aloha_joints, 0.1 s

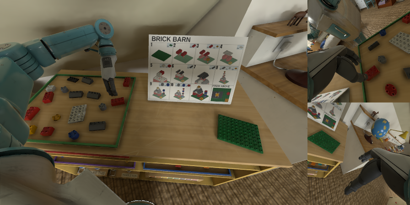R joints 19 82 26 138 77 -88 44, 455 -355 199, 0 0 -100, 100 0 0, 96, tips 15 -12 123, 21 106 124, 4 106 125. L joints 97 69 -75 85 119 -109 -112, 463 402 101, 0 0 -100, 69 72 0, 43, tips 15 -18 125, 21 -76 125, 4 -76 125. Torso joints 112. Base. Head 32 49. Camera 230 41 457, 56 35 -76, 53 -85 0
[1.696, 1.205, -1.317, 1.483, 2.081, -1.904, -1.955, 0.45, 0.015, -0.018, 0.125, 0.021, -0.076, 0.125, 0.004, -0.076, 0.125, 0.338, 1.424, 0.459, 2.403, 1.351, -1.530, 0.760, 1.00, 0.015, -0.012, 0.123, 0.021, 0.106, 0.124, 0.004, 0.106, 0.125, 0.112, 0.000, 0.000, 0.000, 0.559, 0.856]

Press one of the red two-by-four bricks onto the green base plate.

[1.685, 1.202, -1.318, 1.482, 2.076, -1.894, -1.960, 0.45, 0.015, -0.018, 0.124, 0.021, -0.075, 0.125, 0.004, -0.076, 0.125, 0.338, 1.425, 0.459, 2.403, 1.351, -1.530, 0.760, 1.00, 0.015, -0.012, 0.123, 0.021, 0.106, 0.124, 0.004, 0.106, 0.125, 0.112, 0.000, 0.000, 0.000, 0.559, 0.856]
